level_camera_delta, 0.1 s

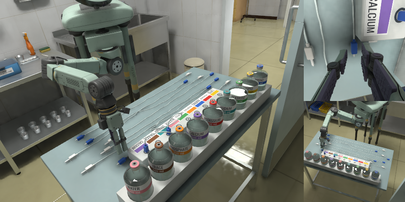R -198 596 637, 10 97 -21, 67 -22 -71, 26. Base. Camera 666, -6 53 84, 99 12 0

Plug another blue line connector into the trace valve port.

R500515491505499505500
